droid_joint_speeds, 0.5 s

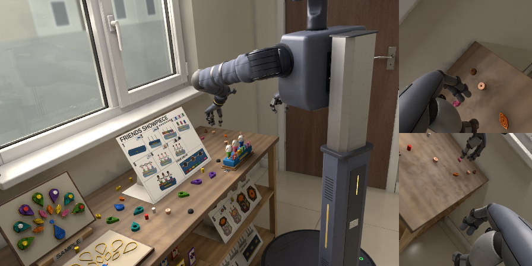R joints 60 59 -85 105 72 -38 -3, 500 -199 863, 0 0 -100, 64 77 0, 37, tips 15 21 124, 24 73 125, 6 73 125, -10 40 66, -21 40 59. L joints 75 22 -104 70 49 -61 86, 652 134 825, -9 -2 -100, -94 -32 9, 38, tips 15 -20 124, 24 -74 126, 6 -74 126, -10 -40 66, -21 -39 60. Torso joints 735. Base. Camera -859 914 1443, 85 -38 -36, -44 -89 -10

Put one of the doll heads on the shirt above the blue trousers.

[0.00, 0.00, 0.00, 0.00, 0.00, 0.00, 0.00, 0.61, 0.000, 0.000, 0.000, 0.000, 0.000, 0.000, 0.000, 0.000, 0.000, 0.000, 0.000, 0.000, 0.000, 0.000, 0.000, -0.12, -0.24, 0.00, -0.64, 0.01, 0.45, -0.39, 0.60, 0.000, 0.000, 0.000, 0.000, 0.000, 0.000, 0.000, 0.000, 0.000, 0.000, 0.000, 0.000, 0.000, 0.000, 0.000, 0.001, 0.000, 0.000, 0.000]
